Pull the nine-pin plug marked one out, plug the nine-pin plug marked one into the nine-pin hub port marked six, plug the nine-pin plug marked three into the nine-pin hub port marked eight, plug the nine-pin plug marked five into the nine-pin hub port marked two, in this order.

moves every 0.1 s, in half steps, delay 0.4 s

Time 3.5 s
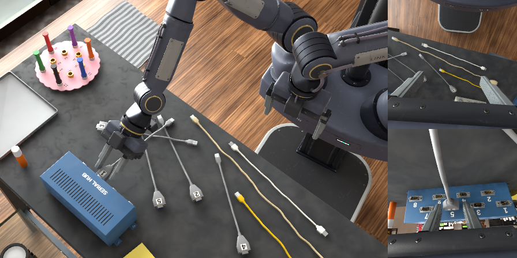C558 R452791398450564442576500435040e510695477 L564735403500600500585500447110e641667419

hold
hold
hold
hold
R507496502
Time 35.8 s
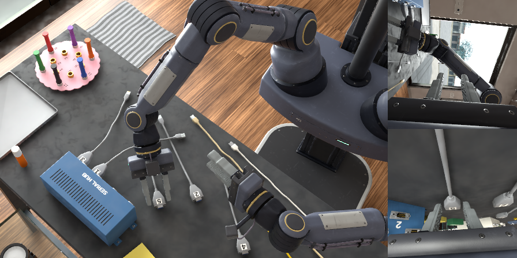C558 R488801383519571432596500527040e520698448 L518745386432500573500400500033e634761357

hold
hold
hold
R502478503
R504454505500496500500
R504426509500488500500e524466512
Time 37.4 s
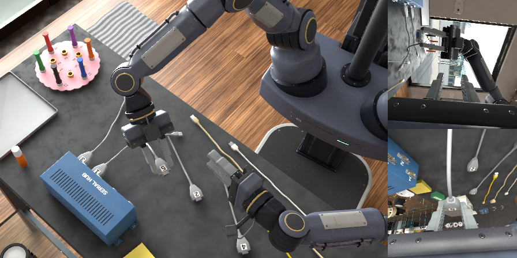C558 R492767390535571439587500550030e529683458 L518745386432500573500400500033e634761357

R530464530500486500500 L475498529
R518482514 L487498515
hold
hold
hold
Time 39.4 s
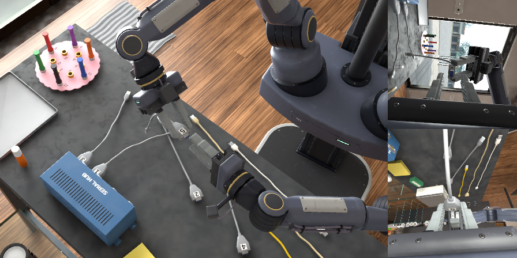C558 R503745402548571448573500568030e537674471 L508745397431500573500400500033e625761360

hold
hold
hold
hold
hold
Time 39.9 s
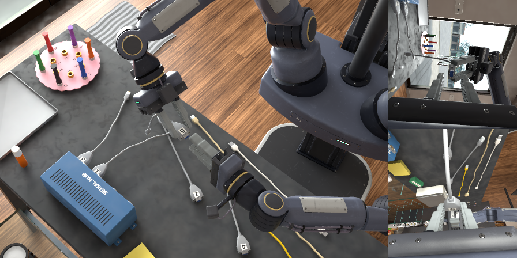C558 R503745402548571448573500568030e537674471 L508745397431500573500400500033e625761360

hold
hold
hold
L501498504500500500497
L491498514
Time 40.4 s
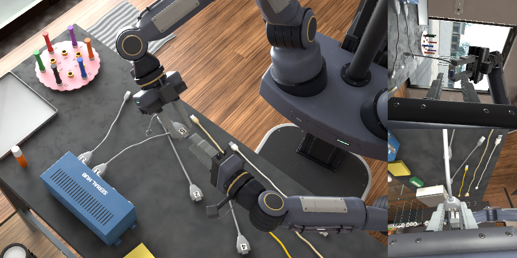C558 R503745402548571448573500568030e537674471 L508745397431500573500400500033e625761360

L479500529498502501500
L471500535498502501496
L473498531
L485498519
hold
hold
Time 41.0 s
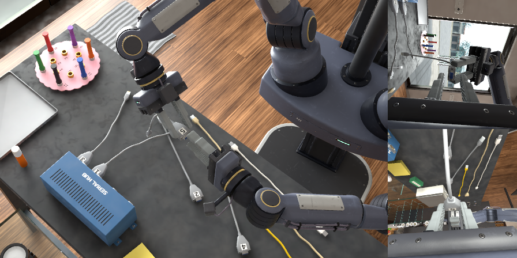C558 R503745402548571448573500568030e537674471 L506745399432500573500400500030e623760362

L504498499500500500474
hold
hold
hold
hold
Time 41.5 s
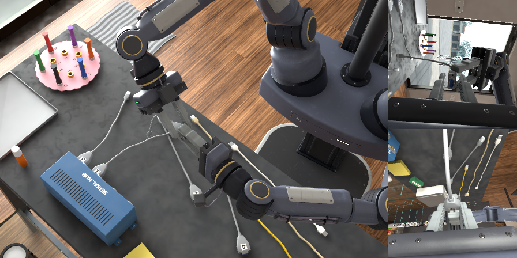C558 R503745402548571448573500568030e537674471 L502745404432500573500400500026e619760364

hold
hold
L503496500
hold
L504496499
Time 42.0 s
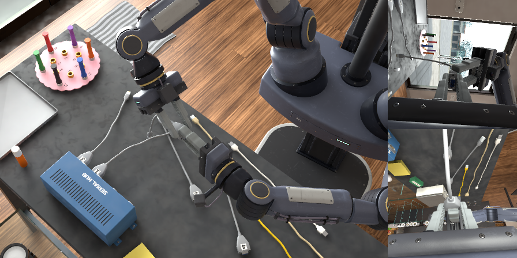C558 R503744402548571448573500568030e537674471 L502745404432501573500400501014e619760364

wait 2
R502500503500500500522
hold
L502496499501500502500
R501498502
hold
L504498502
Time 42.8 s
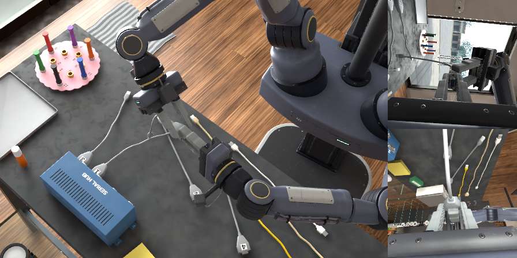C558 R503744402548571448573500568030e537674471 L502745404432501573500400501014e619760364

hold
hold
L503500500515500483500
R503498500499500498500 L503500500544500452500
L503498500567500429500
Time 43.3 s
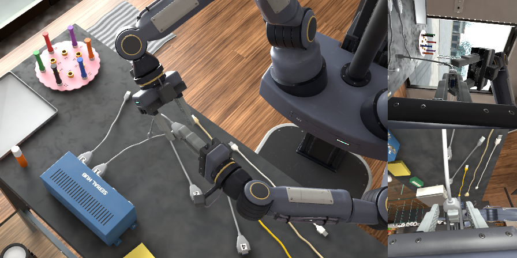C558 R503745403548571448573500568052e537674471 L502745403432500573500400500014e619760364

R504500502498500497500 L504498502573500421500e504478495
L504498502575500420500
R503500500497500500500 L504498502574500419500
R503498500497500500500 L503496500574500419500
R501500502496500498500 L503498500574500419500
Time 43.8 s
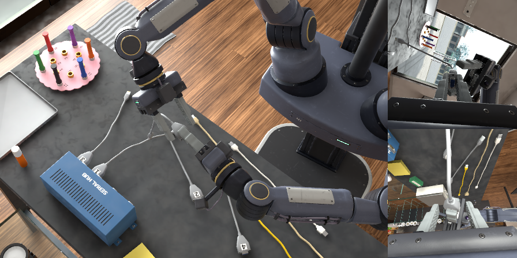C558 R503745402549570448573500568052e537674471 L502745403432500573472408474014e620756363

L501498502573500421500
R501500502499500498500 L503498500575500420500
R504498502498500497500 L503498500576500419500
L504498502575500420500
R503500500 L504498502574500419500
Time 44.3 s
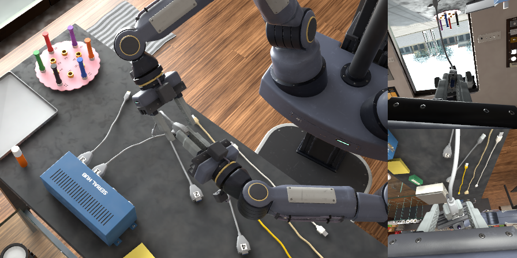C558 R503745403550568446573500568052e536674471 L502745403432501573428481433014e621748362

R503500500497502500500 L504498502574500419500
R503500500496502498492 L503498500575500420500
L503498500576500419500
R501498502499500498500 L503498500560500437500
L503496500530500467500
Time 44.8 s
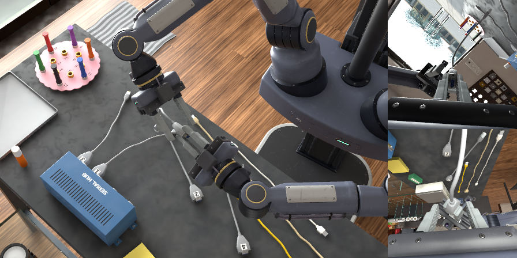C558 R503745403551566445573500568052e535675471 L502745404432500573448571452014e621740362

hold
hold
R506498501500500500460
R506498501500500500460
R502498499500500500469
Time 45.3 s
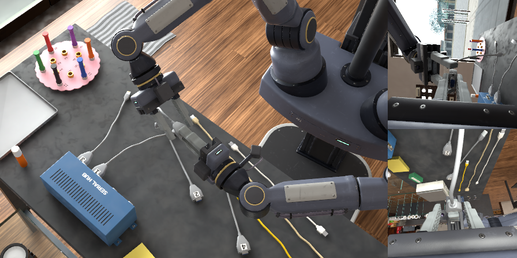C558 R502745403552564443574500568044e535675471 L502745403432500573500600500014e620733364

hold
hold
hold
hold
hold
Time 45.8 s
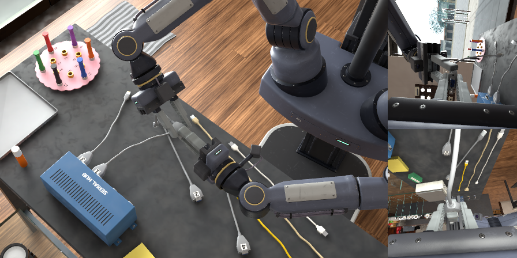C558 R503745403552564444574500568030e535675471 L502745403432501573501600500014e620733364

hold
L505498504498502501514
hold
hold
hold
hold
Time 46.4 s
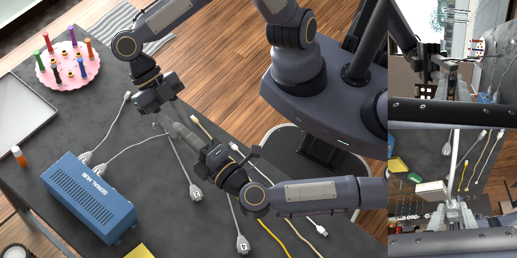C558 R503745403552564444573500568030e535675471 L502745403432501573501600500014e620733364

hold
L508498494
L519498483
R498502497498506501500 L535498466501500502503
R486506491498520501500 L551498451
R469514483500536500500 L556498445500500500505
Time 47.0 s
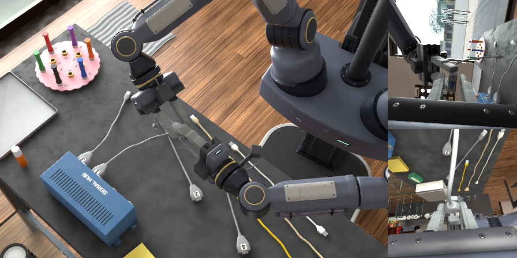C558 R502745403552564444574500568030e534675471 L502745403432501573500600499028e620732364

R455522474500552500500 L556498445e547504479
R444532470500562500500 L548498451500500500506e539508482
R440540471501568502500 L536500462e527502489
R439552473501570502500 L524498479e514498495
R445564477500570500500e505504476 L511498492
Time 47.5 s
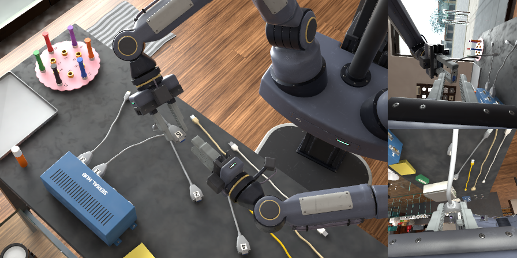C558 R500747401547564439579500561030e535675472 L509745395432500573500600500028e628732360

R449580479498570501500e497512467
R454592482500570503500e484520462
R462598489501564502500e471528462
R474592495502552499500e476532448
R480586497502542499500e500538414
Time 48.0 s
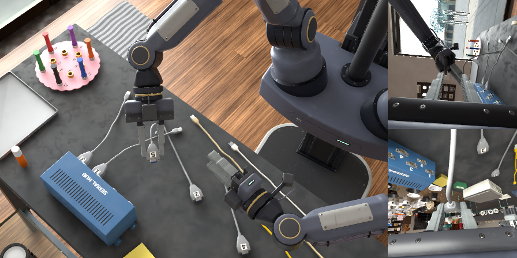C558 R486757394508564424599500510030e536674470 L519745386432500573500600500034e635732357

R482586496502540499500e528550375
R481590495501542502500e545568355
R479572489500534503500e544570376
R477544483500520503500e525556418
R482518483e508532461
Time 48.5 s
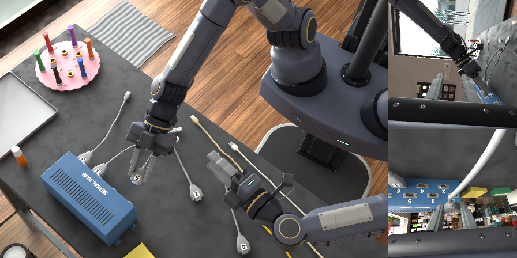C558 R475782390466564431589499455030e533681457 L518745386432500573500600500034e635732357

Re500512487
R500500500
hold
hold
hold
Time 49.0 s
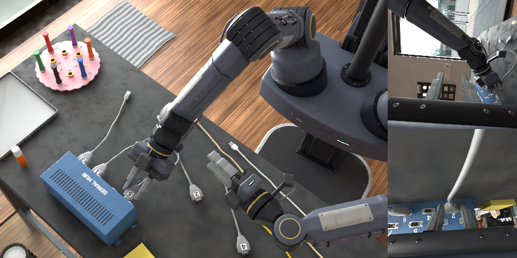C558 R469798386451564441577500436030e540694433 L519745385432500573500600500034e635732357

hold
L501500504
hold
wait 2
R501498502502504499500
R500500500
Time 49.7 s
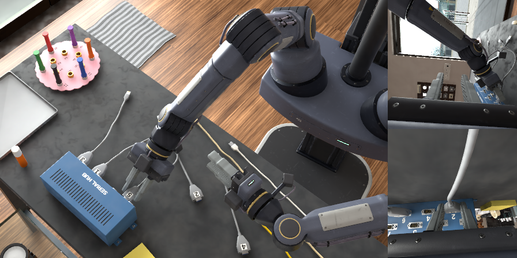C558 R469798386451564441577500436030e540695433 L519745385432500573500600500034e635732357

R499500496500504497500
R498500494
R498498497500500500500
hold
hold
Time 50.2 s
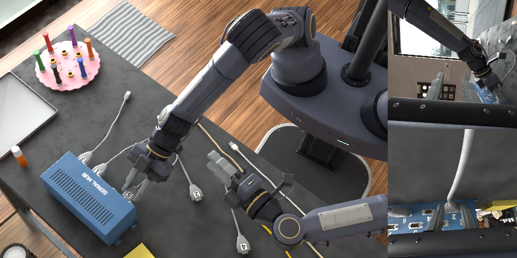C558 R469798386450565443575500434030e541695432 L518745386432500573500600500034e635732357

R496498495
R494498492
R492498489
R487498487
R488498484
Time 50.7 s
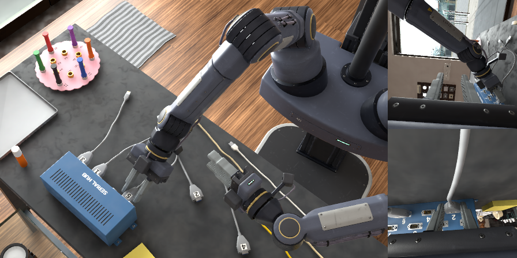C558 R469798385450566443575499434030e540695433 L519745386432500573500600500034e635732357

R487498483
R488498484
hold
hold
R496498495
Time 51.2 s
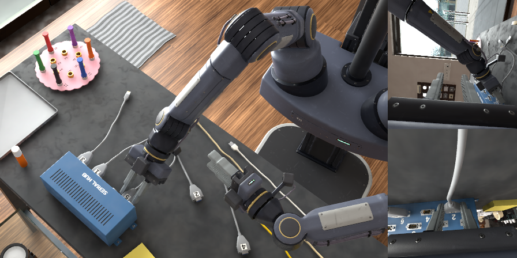C558 R468798384451566443575500434030e539695433 L519745386432500573500600500034e635732357

R502498503e503498500
R504496505e501498502
R505496504
hold
L504496502
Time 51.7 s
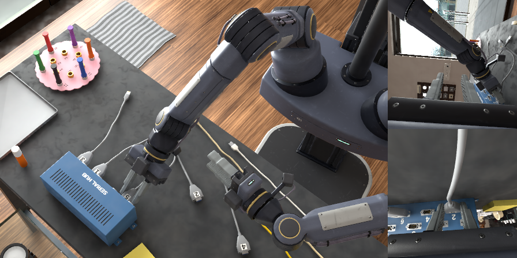C558 R468798384451566443575499434030e539695433 L518745386432500573500600500034e634733357

R502498503 L503498500
hold
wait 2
R502498503500500500513
hold
hold
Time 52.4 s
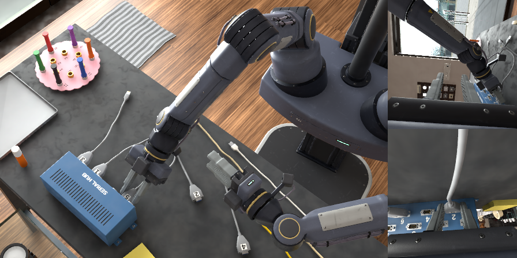C558 R468798384450565443575499434030e539695433 L518745386432500573500600500034e635732357

L502498503
R503496500
R506480505
R513460513500500500507
R521436524
R531418534500500500507
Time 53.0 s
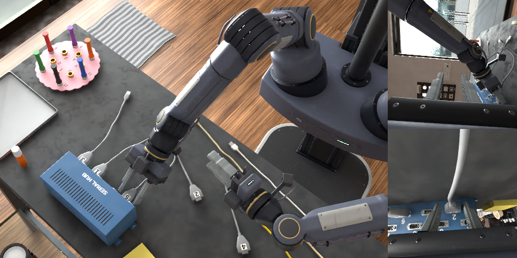C558 R468798385450565443575499434043e539695433 L518745386432500573500600500034e635732357

R535410539e526426583
R535412539500500500503e524432595
R528428534e519448584
R522446526
R513472513
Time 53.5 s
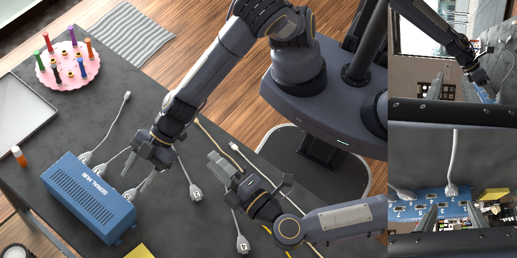C558 R472784390450565443575499434057e543685442 L518745386432500573500600500034e635732357

R506488505
hold
hold
R501498502
hold
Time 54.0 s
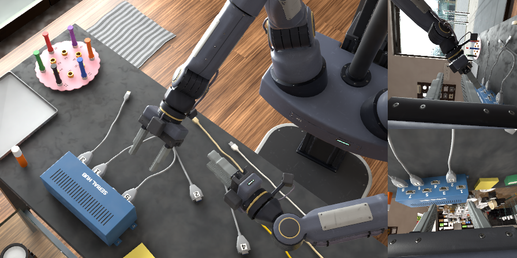C558 R478771396450565443575499434060e548673460 L518745386432500573500600500034e635732357

hold
hold
hold
hold
hold
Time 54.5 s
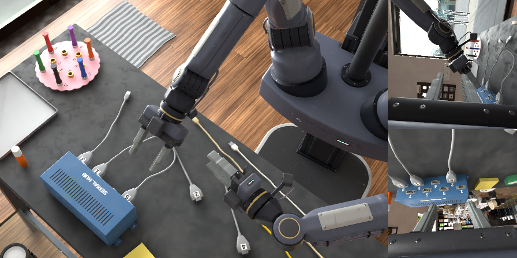C558 R478771396450565443575499434060e548673460 L518745386432500573500600500034e635732357

hold
hold
hold
hold
hold
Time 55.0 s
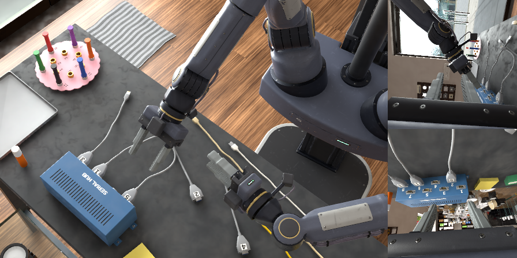C558 R478771396450565443575499434060e548673460 L518745386432500573500600500034e635732357

done
